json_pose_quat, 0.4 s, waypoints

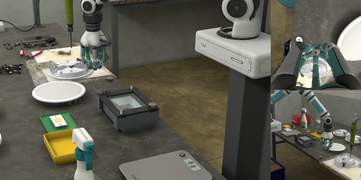R 426 -431 85, 0 1 -100, 79 -61 -1, 21, tips 0 -18 145, 17 -6 146, 11 14 145, -11 15 147, -17 -6 146. Camera 1080 1187 716, -42 -82 -39, -89 46 0
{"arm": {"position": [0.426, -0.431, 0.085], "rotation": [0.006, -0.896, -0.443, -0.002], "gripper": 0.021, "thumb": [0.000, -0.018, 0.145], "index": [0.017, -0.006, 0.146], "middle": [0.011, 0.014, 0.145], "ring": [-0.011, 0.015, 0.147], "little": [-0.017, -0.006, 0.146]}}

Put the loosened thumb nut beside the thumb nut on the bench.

{"arm": {"position": [0.424, -0.444, 0.030], "rotation": [0.001, -0.967, -0.256, -0.003], "gripper": 0.006, "thumb": [0.000, -0.011, 0.142], "index": [0.004, -0.004, 0.139], "middle": [0.003, 0.006, 0.140], "ring": [-0.004, 0.001, 0.139], "little": [-0.004, 0.001, 0.138]}}
